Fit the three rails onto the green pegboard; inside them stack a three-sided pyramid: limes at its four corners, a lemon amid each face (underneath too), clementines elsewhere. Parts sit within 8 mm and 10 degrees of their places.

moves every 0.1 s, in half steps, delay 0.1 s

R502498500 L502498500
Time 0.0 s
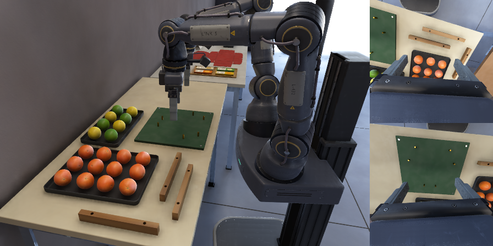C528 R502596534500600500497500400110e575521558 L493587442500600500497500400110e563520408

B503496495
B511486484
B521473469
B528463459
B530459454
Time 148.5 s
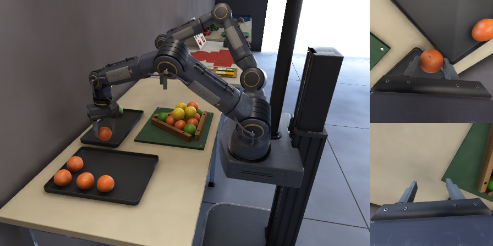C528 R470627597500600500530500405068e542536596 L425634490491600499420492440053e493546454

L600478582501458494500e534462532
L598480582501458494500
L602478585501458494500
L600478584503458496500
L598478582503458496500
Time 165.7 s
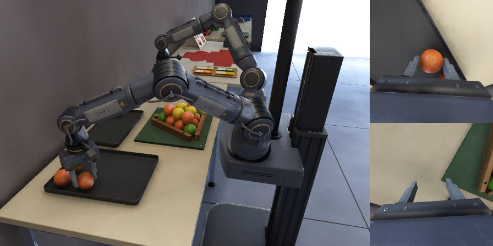C528 R470627597500600500530500405068e542536596 L417647429499600500424500435053e491557429

L528444531
L550446556
L567452580500498500500
L577464591500494498500
L583470596500492498500
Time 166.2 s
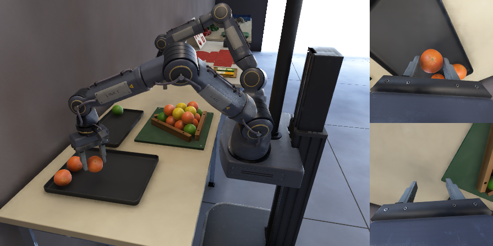C528 R470627597500600500530500405068e542536596 L428635442499600500425499434053e501542434

L583470596500492500500
L586470600500492500500
L584472598500490498500
L583472596502490498500
L583472594502490500500
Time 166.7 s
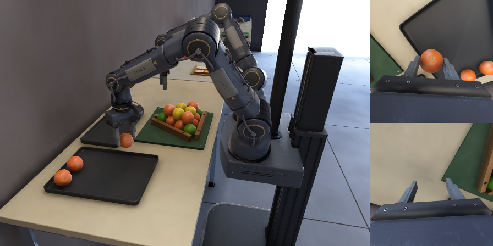C528 R470627597500600500530500405068e542537596 L450627468499600499431499428053e514530440

L586470598500490500500
L584472598500490498500
L582472598502492498500
L581472596502492500500
L583472596500490500500
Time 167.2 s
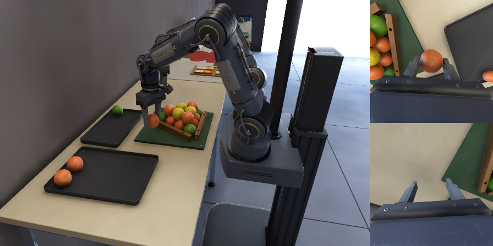C528 R470627597500600500530500405068e542537596 L472620493499600500437500422053e523524446

L586472598500490498500
L584472598500492498500
L581476594500494500500e501498538
L574490583502496500500e497500541
L562506568e496502543
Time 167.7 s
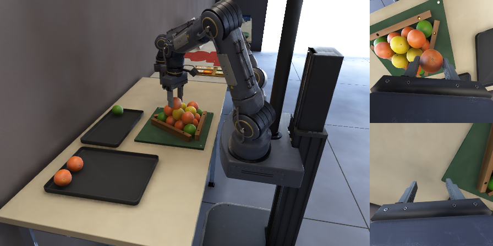C528 R470627598500600500530500405068e542537596 L493614519499600499443499418053e525522457

L540524545
L519536520
L504536501
L501530496500500500507
L501516496
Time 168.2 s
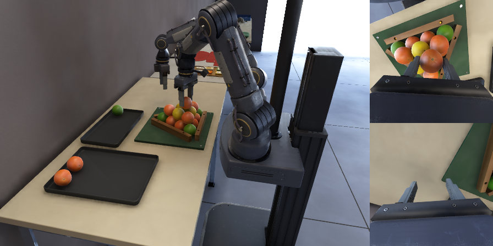C528 R470627597500600500530500405068e542537596 L500622527500600500444500417053e523524464

L502504498
hold
hold
hold
hold
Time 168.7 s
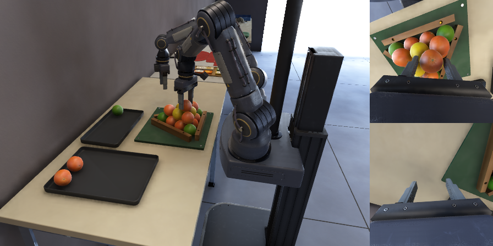C528 R470627598500600500530500405068e542537596 L500623527500600500444500417060e523524464

hold
hold
L502500498
L501500496
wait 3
L502478498
L497456494500500500508
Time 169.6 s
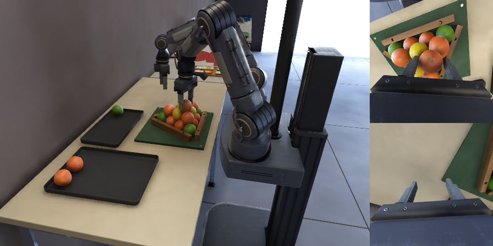C528 R470627598500600500530500405068e542537596 L500623527500600499444500417060e523524463

L477440481
L455440464
L428464443500502500500
L410490427500506502500
L401510420500510502500
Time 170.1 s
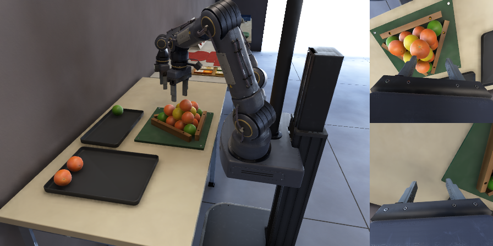C528 R470627598500600500530500405068e542537596 L488611518500600500443500418068e524523454

L400520418499512504500
L401526420499514504500
L401526420499514504500
L401526420499514504500
L401526420499516506500
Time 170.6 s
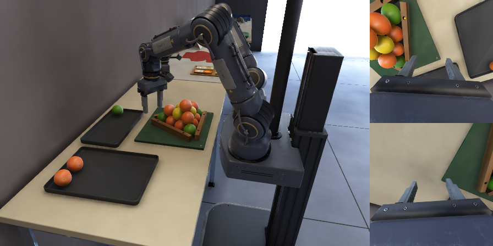C528 R470627597500600500530500405068e542536596 L459617495497600499432497426068e515528448

L401526420499516506500
L401524422499514506500
L399524421499514504500
L401524422499514504500
L401526422499514506500
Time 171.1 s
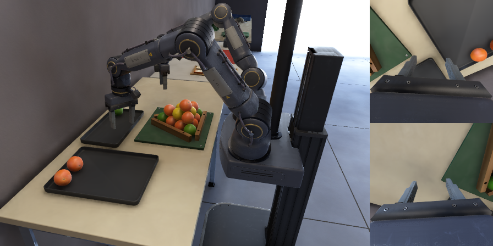C528 R470627597500600500530500405068e542536596 L432624475493600499423494436068e503537444

L401526422501514506500
L403526424501514504500
L406528428501510504500
L417536436501506504500
L435544452501504504500
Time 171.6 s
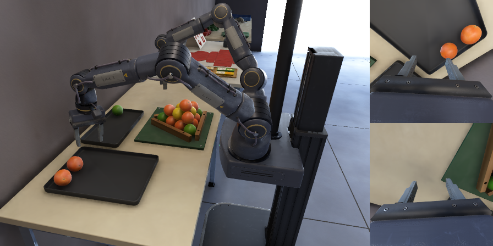C528 R470627597500600500530500405068e542536596 L409631457491600500417492444068e488555441

L460544473
L483538490498500502500
L496522499
hold
hold
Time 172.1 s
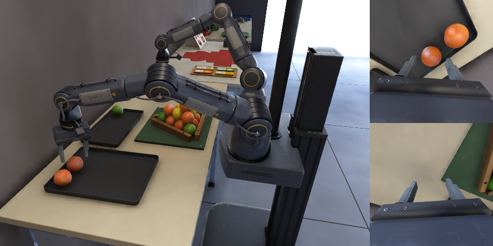C528 R470627597500600500530500405068e542536596 L401640451490599500417491445068e483564441

hold
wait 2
L502498502
L503496504
hold
L502498500
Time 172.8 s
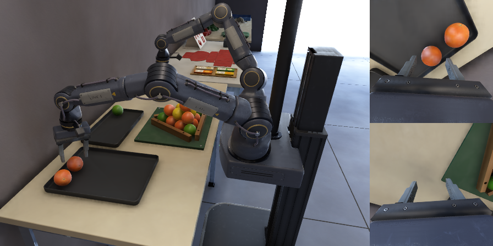C528 R470627597500600500530500405068e542536596 L401640452489599500417491445068e483563442

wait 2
L500516500
L498530500
L498536498
L500528498
L502516500
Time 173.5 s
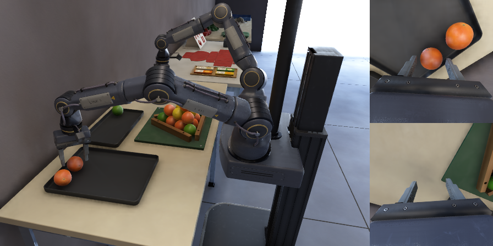C528 R470627597500600500530500405068e542536596 L400646451489599500417491445068e482567442

L502506500
hold
L502498500500500500483
hold
hold
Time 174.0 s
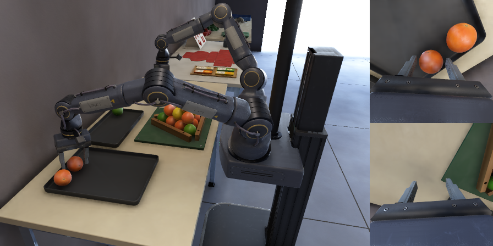C528 R470627597500600500530500405068e542536596 L400648451489599500417491445068e482568442

hold
hold
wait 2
L502496500500500500496
hold
hold
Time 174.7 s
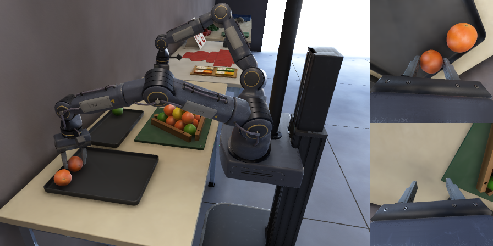C528 R470627597500600500530500405068e542536596 L400648451490599500417491445053e482568442

hold
L504478501
L511456507
L532442526
L557442547
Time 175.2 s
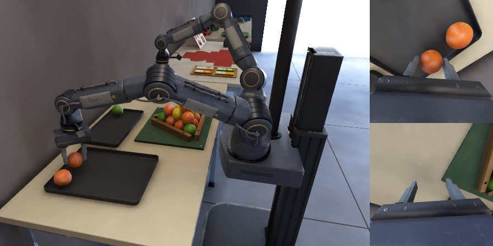C528 R470627597500600500530500405068e542536596 L404639455489599500417491445053e484562442

L577446566500504498500
L589456577501506496500
L596462582501506496500
L600464584501508496500e548444510
L600464584499508496500e546452510
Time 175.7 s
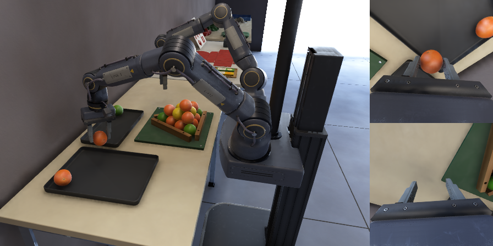C528 R470627597500600500530500405068e542537596 L426629474491600500414493449053e498542444

L596464582499508496500
L598462586499510496500
L598464584501510494500
L598464582501508494500
L598464582499508496500
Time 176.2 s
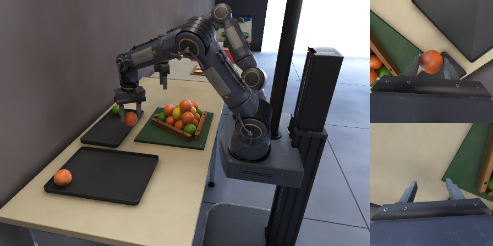C528 R470627597500600500530500405068e542537596 L451620496495600501410496456053e510532448

L596464582499508496500
L596464582499508496500
L598464582499510496500
L595466580499510496500
L598466582501508496500
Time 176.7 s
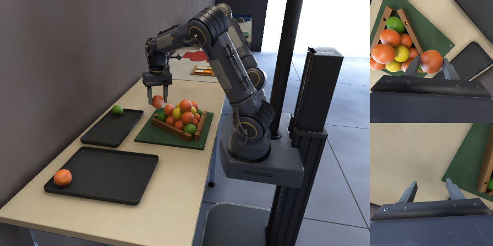C528 R470627597500600500530500405068e542537596 L476611517498600500407498464053e517526455

L598470584501508496500
L596482582499506496500
L593500578500504498500
L573530561
L550552540
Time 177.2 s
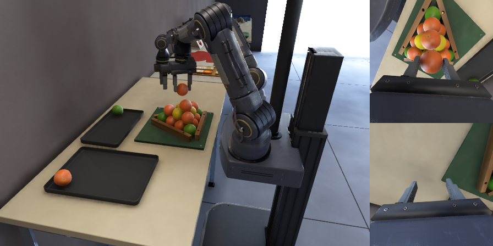C528 R470627598500600500530500405068e542537596 L500610538500600500405500468053e520526467

L527556519
L511546505
L502536498
L501528496500500500510
L502516498500500500507
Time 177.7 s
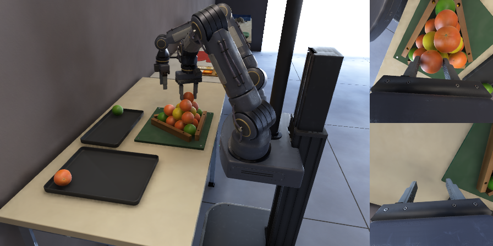C528 R470627598500600500530500405068e542537596 L503622541500600500405500468053e518528472

hold
hold
hold
hold
hold
hold
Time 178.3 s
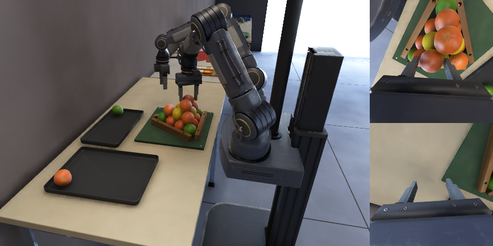C528 R470627598500600500530500405068e542537596 L503622541500600500405500468060e518528473

hold
hold
L499500496
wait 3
L501478496
L499456492500500500508
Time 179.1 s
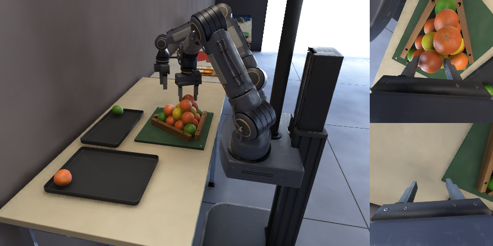C528 R470627598500600500530500405068e542537596 L503621541500600500405500468060e518528472

L483440478
L464440458
L441460433500494500500
L424484415502490502500
L417506408502482502500
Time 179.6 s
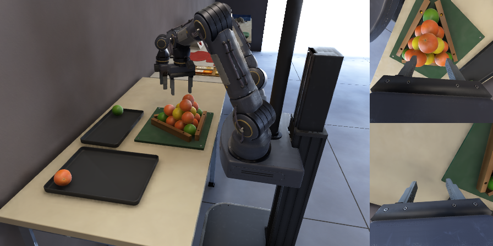C528 R470627598500600500530500405068e542537596 L491610528500600501406500465068e520525459

L415514406503476504500
L413520407503472504500
L413520407505470505500
L415520410505468505500
L415520408503468506500
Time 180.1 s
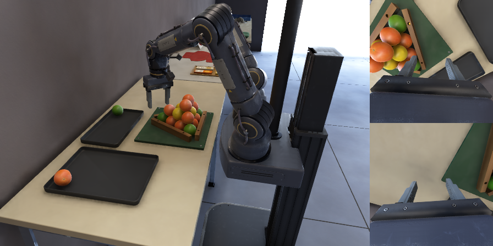C528 R470627597500600500530500405068e542537596 L468615504496600504418499442068e519526448

L415520408503468508500
L415522408501468508500
L413520407501466508500
L415520408503468506500
L415520406503468506500
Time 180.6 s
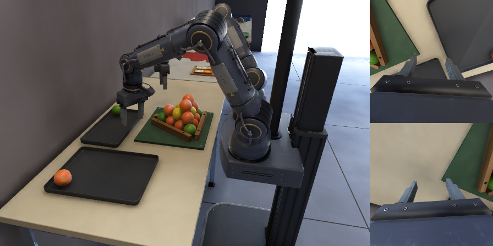C528 R470627597500600500530500405068e542537596 L444620480489599504439497421068e514530443

L415520406501468508500
L415520408499468508500
L415520406499468508500
L415520408499470508500
L415520408501470508500
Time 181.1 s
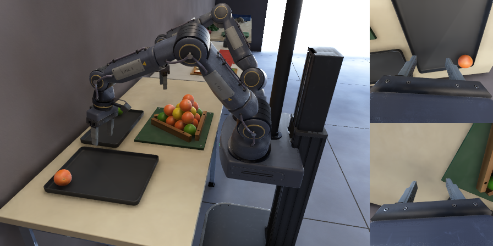C528 R470627597500600500530500405068e542537596 L421626455483599500465494407068e503539440

L417522410501476506500
L420526412499482504500
L427532425499488504500
L442540443
L464540469500498502500
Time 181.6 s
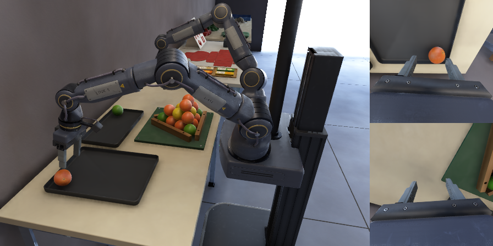C528 R470627597500600500530500405068e542537596 L401635434480598497480493402068e489556437

L482534488
L494520497
hold
L502500502
hold
hold
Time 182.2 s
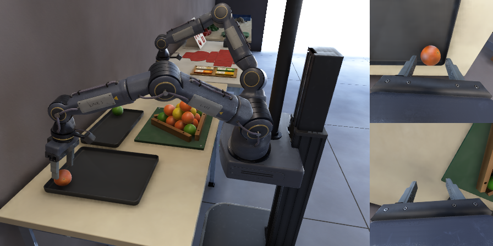C528 R470627597500600500530500405068e542537596 L398640432480598497480493402068e486561436

hold
L504498501
L504496503
hold
hold
hold
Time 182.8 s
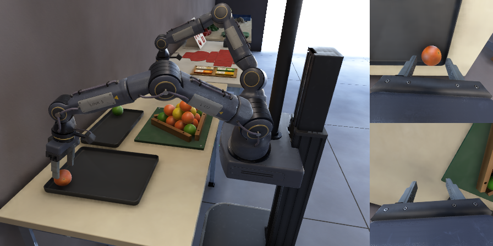C528 R470627597500600500530500405068e542537596 L399639433480598497480493402068e486560437

L496516501
L492534499
L492540499
L494530497
L500516498
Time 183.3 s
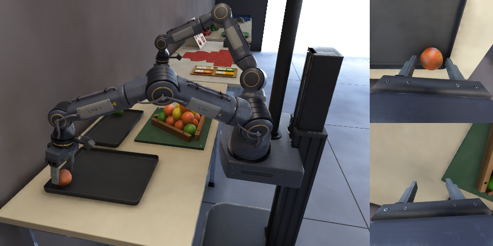C528 R470627597500600500530500405068e542537596 L397647432480598497480493402068e484565437

hold
hold
L502498500500498500483
hold
L502500502
hold
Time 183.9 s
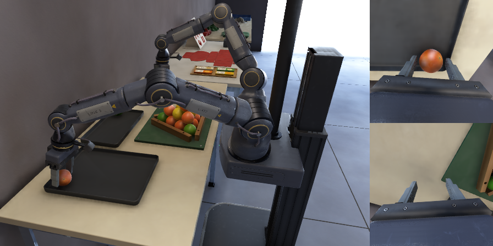C528 R470627597500600500530500405068e542537596 L397647432480598497481493402055e483566437

hold
hold
L502496500500500500496
hold
hold
hold
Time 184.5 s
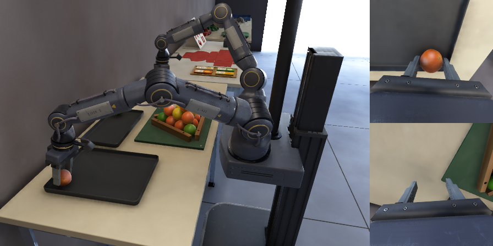C528 R470627597500600500530500405068e542537596 L397648432480598497481493402053e483566437

L504478501
L509456507
L528444529
L550446554
L569456576
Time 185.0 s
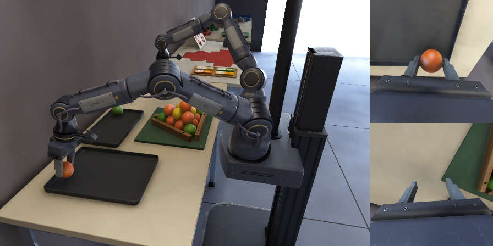C528 R470627597500600500530500405068e542537596 L404637440479598497481493402053e489556439

L580466588499500496500
L585472594501500494500e544438524
L585472596501500492500e541448523
L587474593501500492500
L587474595501500492500
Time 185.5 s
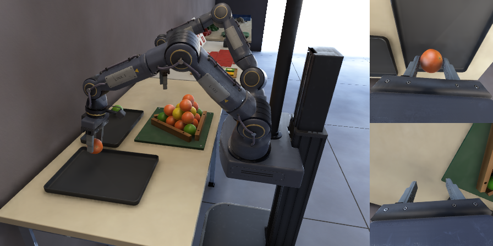C528 R470627597500600500530500405068e542536596 L426630465484599497481494402053e501539445

L587474595501500492500
L587474595501500492500
L587474595501500494500
L587474595501500494500
L587474593501500492500
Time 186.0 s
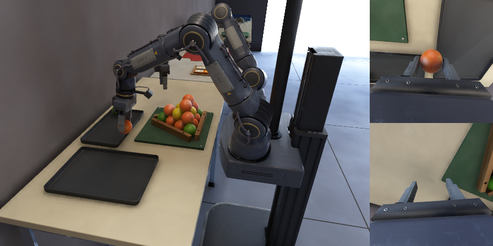C528 R470627597500600500530500405068e542536596 L446624488490599498480496402053e512530453

L585474594503500492500
L585474592503500492500
L587474593501502494500
L585474594501502494500
L585476592501500494500
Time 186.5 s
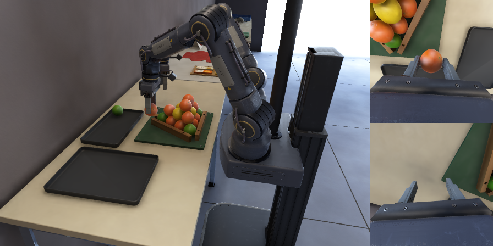C528 R470627597500600500530500405068e542536596 L468618513496600499480498402053e518526460

L585476594501500494500
L583480590501500494500
L573496579
L559512565
L535526538
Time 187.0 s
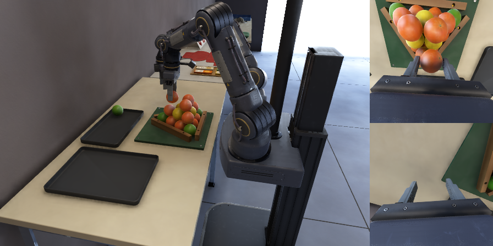C528 R470627598500600500530500405068e542536596 L488616535500600499480499402053e522525472

L516534514
L504534499
L501530496500500500510
L501516496500500500507
hold
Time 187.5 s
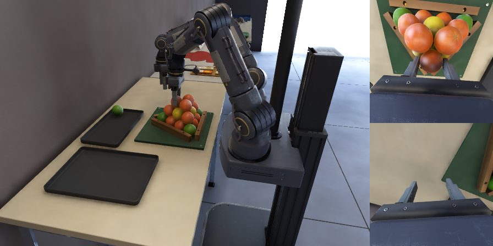C528 R470627598500600500530500405068e542536596 L490623537500600499480499402053e520527475

hold
hold
hold
hold
hold
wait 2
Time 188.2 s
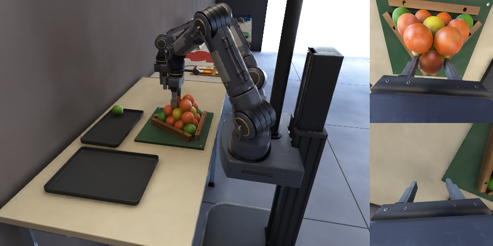C528 R470627598500600500530500405068e542536596 L490623537500600499480499402060e520527475

L499498496
hold
hold
hold
R484500486 L502480498
R464502474500500502500 L499460494500500500508
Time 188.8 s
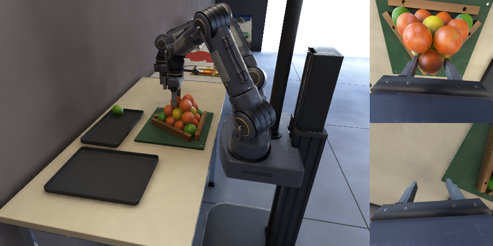C528 R467627596500600500530500405068e541537596 L489621536500600499480499402060e521527475

R444504459501500504500 L487444481
R429504451501500508500 L475442463
R411504439502498512500 L453458436
R400506433500498514500 L438484413
R393506427500500516500 L431506404
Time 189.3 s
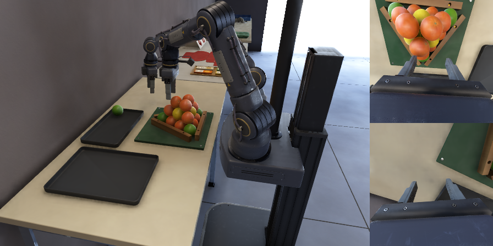C528 R448629584493600500531503405068e526544590 L480611524500600500480500402068e522524464

R394506429500500516500 L429518405
R396508431502500516500 L431528408
R403512436502500514500 L438536415
R412522443502500512500 L448544428500500502500
R432530459 L463546448
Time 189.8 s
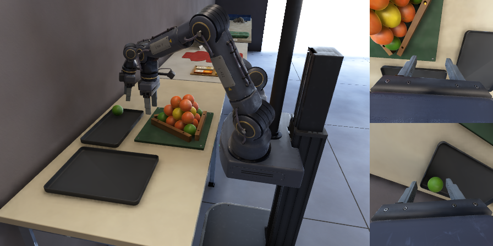C528 R421632566481598501530507405068e509558576 L463619502500600500480500402068e516527456

R459534477499498504500 L478544469
R479534491 L490538483500500500500
R494520499500500502500 L499520496
R500506500
hold
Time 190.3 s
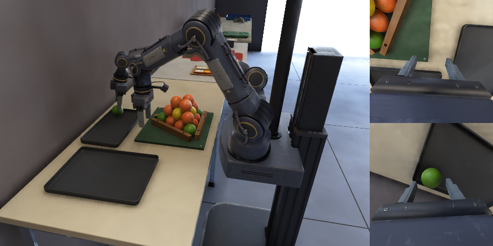C528 R415639563480598501531507405068e504566572 L459627497500600500479500402068e513529456

L502498500
hold
hold
hold
L502498502
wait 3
R500516500
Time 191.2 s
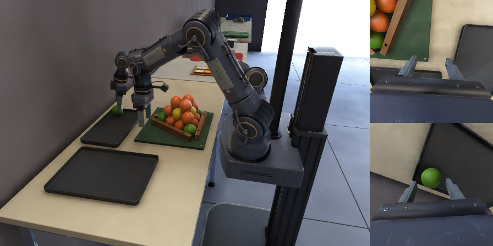C528 R415639563479598501531507405068e504566572 L459627498500600500480500402068e513529456

R498534500
R496540503
R494530503500500502500
R498518500
hold
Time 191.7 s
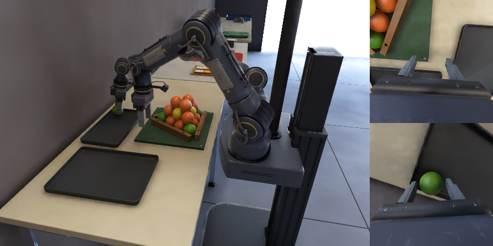C528 R413647563479598501531508405068e502571572 L459627498500600500480500402068e513529456

hold
R502498500500500500483
R502498500
hold
hold
hold
